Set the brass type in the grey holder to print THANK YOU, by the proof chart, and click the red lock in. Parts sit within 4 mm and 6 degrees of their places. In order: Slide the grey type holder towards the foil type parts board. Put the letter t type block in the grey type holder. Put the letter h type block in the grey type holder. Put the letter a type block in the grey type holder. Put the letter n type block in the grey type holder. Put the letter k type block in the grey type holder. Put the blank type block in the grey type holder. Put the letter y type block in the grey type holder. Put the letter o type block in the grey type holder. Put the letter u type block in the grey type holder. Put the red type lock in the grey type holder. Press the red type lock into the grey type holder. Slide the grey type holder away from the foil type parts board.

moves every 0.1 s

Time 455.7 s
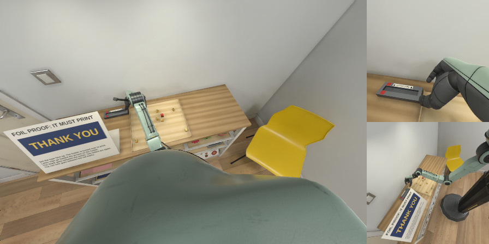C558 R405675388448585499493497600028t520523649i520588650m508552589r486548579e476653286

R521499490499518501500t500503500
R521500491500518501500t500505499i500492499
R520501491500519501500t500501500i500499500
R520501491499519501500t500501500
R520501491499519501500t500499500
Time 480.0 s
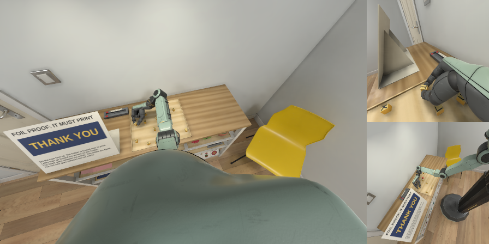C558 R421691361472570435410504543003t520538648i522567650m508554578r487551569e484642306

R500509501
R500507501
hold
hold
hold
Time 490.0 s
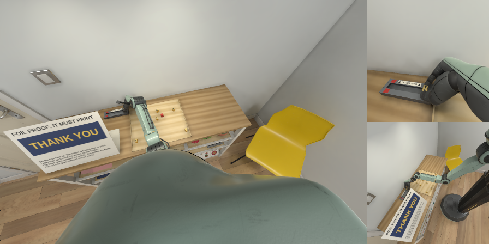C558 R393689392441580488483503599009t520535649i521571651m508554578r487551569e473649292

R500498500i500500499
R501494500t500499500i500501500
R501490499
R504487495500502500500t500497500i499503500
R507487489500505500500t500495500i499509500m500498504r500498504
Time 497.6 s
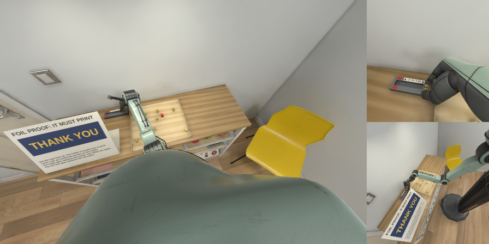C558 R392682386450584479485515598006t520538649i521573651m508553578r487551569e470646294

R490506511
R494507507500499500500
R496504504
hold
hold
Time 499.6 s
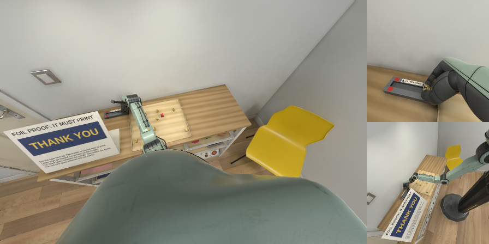C558 R390689390447584487482504598006t520538649i521572651m508553578r487551569e470647293

R501501499503500501500
R500500500501500500500
hold
hold
Rt500504499i501496499
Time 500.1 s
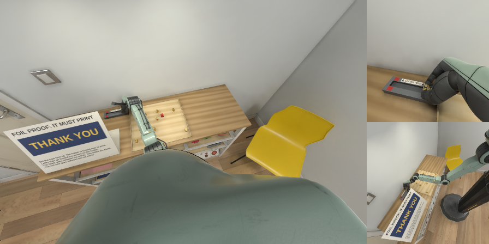C558 R390690390447584489481501598006t520538649i521573651m508553578r487551569e471648292

R500499500t500499500i500499500
Ri500501500
R500497500
R500494500t500499500i500501500
R503490500i499501500
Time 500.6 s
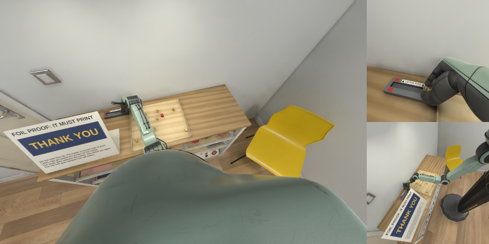C558 R390688390446584489482501598009t520536649i521574651m508553578r487551569e471648292

R514486500500498501500t500495500i499505500m500500501
R527484501500497501500t500493500i499508500m500501504r500498505
R539487501499495501500t500491499i499510499m500500505r500498507
R547492502499494501500t500492499i499509499m500500505r500498508
R551495502499494501500t500495500r500499505
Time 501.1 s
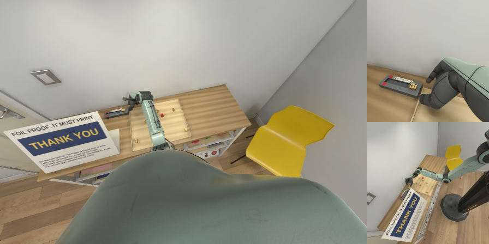C558 R409681390446583485474501597025t520526648i520586650m508553584r487549577e479651291

R551497501499494501500m500500503r500500503
R550497502499494501500m500500503
R550498502499494501500r500500501
R551500502499494501500m500500502
R551501502499494500500m500500502
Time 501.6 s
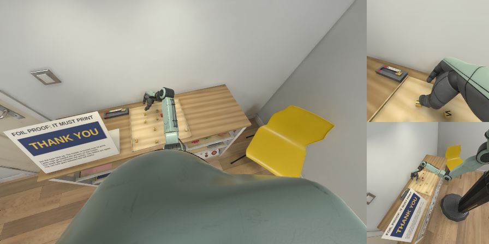C558 R437680391446582478464501593027t520524649i519588650m508553588r487548579e491652292

R550501502499494500500
R550501502499494501500m500500502
R550501502499494501500
R550503502499495500500
R550505502499495500500
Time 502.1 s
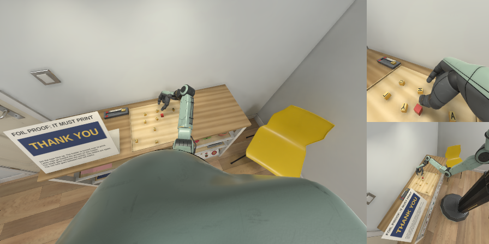C558 R465681391448580472454501589027t520524649i519588650m508553590r487548579e503649297

R549505502499495500500
R544506501499496500500
R537508501500497500500
R527510500500498500500
R517510500
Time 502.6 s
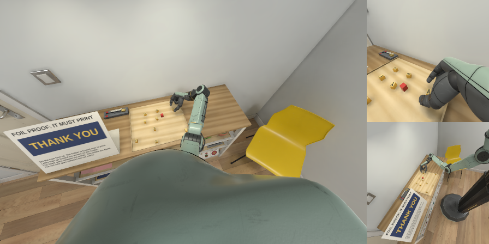C558 R486686391449580468449501586027t520524649i519588650m508553590r487548579e513644302

R508507500
R502502501
hold
hold
R497504503500499500500t500502500i500499500
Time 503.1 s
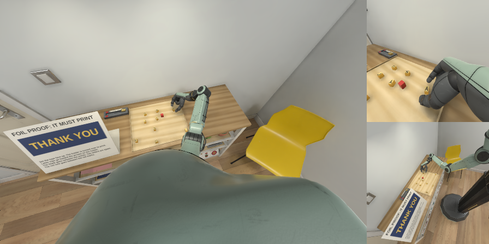C558 R487687392449580468449502586027t520524649i519588650m508553590r487548579e514644303

R496509505t500505500i500495500
R496511505t500505500
R498511503t500505500i501495500
R500508501t500504500i501495500
R500505500t499504500i500495500
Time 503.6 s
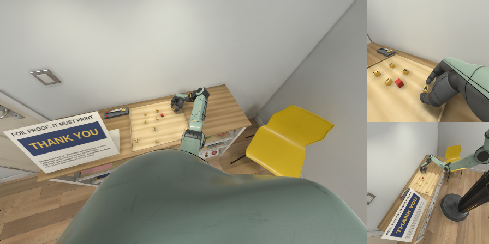C558 R486692394449580467448502585016t520531649i521581650m508553590r487548579e514642305

R500503500t499504500i500496500
Rt500505500i500496500
Rt500505500i500495500
Rt500505500
Rt500505500i501495500
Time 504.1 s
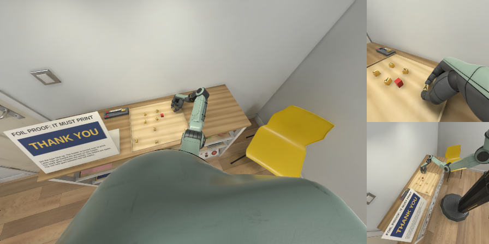C558 R486693394449580467448502585007t519538649i521575650m508553590r487548579e514642305

R500498500t500501500i500499500
R500494500t501504498i501495498m500500498r500500499
R500488500t501506498i501493498m500499496r500500496
R500483500t501507498
R491481499499500500500m500500496r500500496
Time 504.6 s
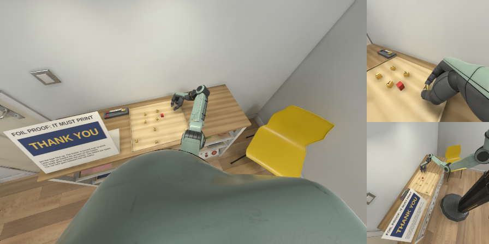C558 R485687394449580468448502586005t520539649i521573650m508552586r487548576e514642305

R473482498499503499500m500500496r500500497
R458486497498505499500m500500496r500500497
R451490497498505499500m500500496r500501497
R450493498498505499500
R451496497498506499500m500500497r500501498
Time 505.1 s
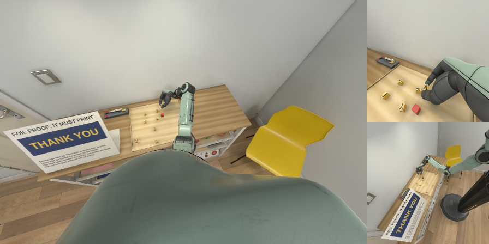C558 R461681393449580469456506590006t520539649i521574650m509553580r487549571e504647300

R451498497499506500500
R450497497499506500500m500501498r500501498
R450498497498506499500
R450499497498506499500
R450500498498506500500
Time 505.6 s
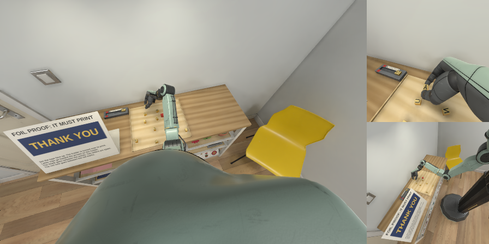C558 R433680391447580472467510594006t520539649i521574650m509554578r487551569e492650296

R450500498499506500500
R451500497499505499500
R451501497499505499500
R450502497499506500500
R450503497498506500500
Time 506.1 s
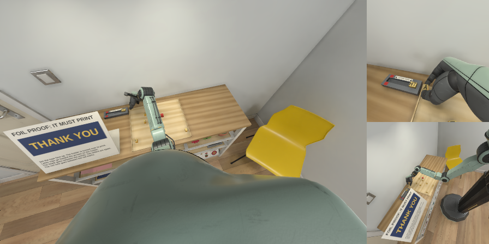C558 R405681390445580475477514596006t520539649i521574650m509554578r487551569e479648296

R453503498499505500500
R459504498499504500500
R467506498
R476507499500502500500
R486506499
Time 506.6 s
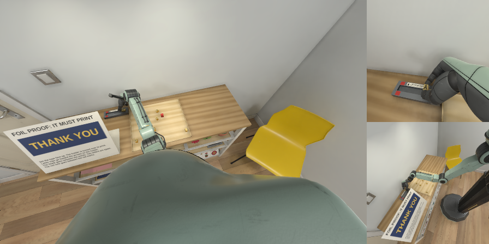C558 R386684389444579477482516597006t520539649i521574650m509554578r487551569e468643298

R494503499
hold
hold
hold
R501505500
R501509500
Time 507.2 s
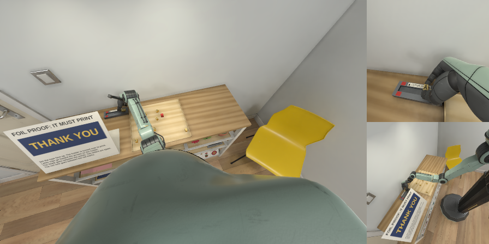C558 R385685389444579477483515597006t520539649i521574650m509554578r487551569e468643298

R501509500
R501507500
R501505500
R501503500
R500501500
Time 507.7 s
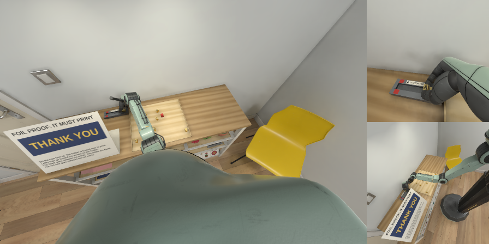C558 R386689389444579477483515597006t520539649i521574650m509554578r487551569e468643297

R500501501
R500500501502500500500
R500500500504500501500
R501500498505500502500
R502501498506500502500
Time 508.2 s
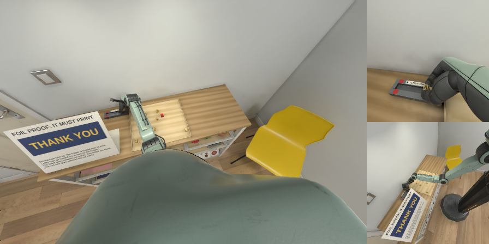C558 R386689389443580481482510598006t520539649i521573650m509554578r487551569e469645295

R502502498507500502500
R502501498506500502500
R502500499504500501500
hold
R500500500
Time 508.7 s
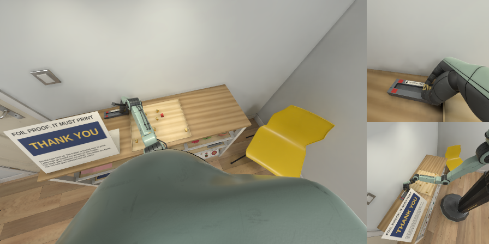C558 R387690389441580488482501598006t520539649i521573650m509554578r487551569e471649291

hold
hold
Rt500505499i500496499
R500499500t500501500i500499500
R500498500t500499500i500501500
R500497500
